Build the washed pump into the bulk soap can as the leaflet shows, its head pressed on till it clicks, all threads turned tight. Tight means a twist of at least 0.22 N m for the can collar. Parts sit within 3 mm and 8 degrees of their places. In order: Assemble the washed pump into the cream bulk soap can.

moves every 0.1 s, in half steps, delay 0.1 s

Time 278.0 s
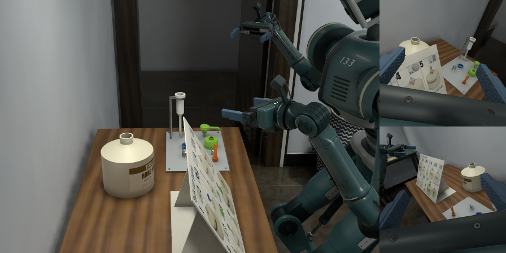C526 R557608665452507412412500548110e632658692 L537616521434519573574501567110e618664468

hold
R500496500 L500496500
R500482500e500482500 L500482500e500482500
R500464500e500464500 L500466500e502464500
R500452500e500454500 L500452500e500454498
R500446500e496452504 L500446500e494450497
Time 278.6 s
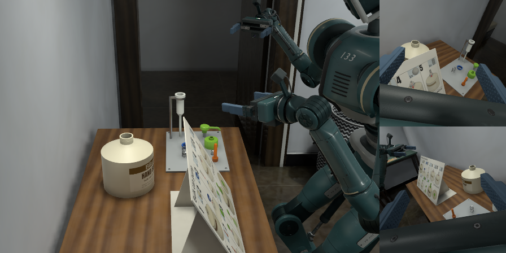C526 R557603665452507412412500548110e631654692 L537611521434519573574501567110e618660467

R500450500e498454504 L500450500e494452497
R500456500e500458502 L500456500e498458498
R500462500e500462498 L500462500e502462502
R500462500e500460498 L500462500e502460502
R500468500e504464496 L500468500e506464505
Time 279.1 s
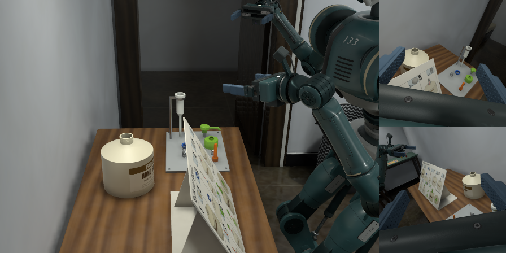C526 R557590665452507412412500548110e631642693 L537599521434519573574501567110e617648467

R500482500e505476494 L500482500e508476505
hold
hold
hold
hold
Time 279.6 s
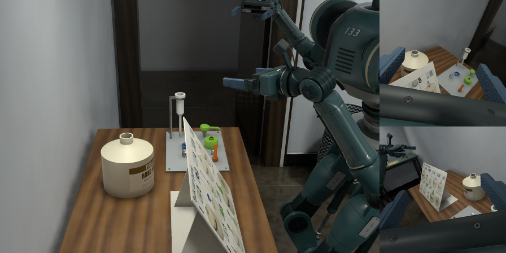C526 R557587665453507412412500548110e632637692 L537596521434519573574501567110e619643468

hold
B501501500
B502505502
B505509503
B507514505
B509518506
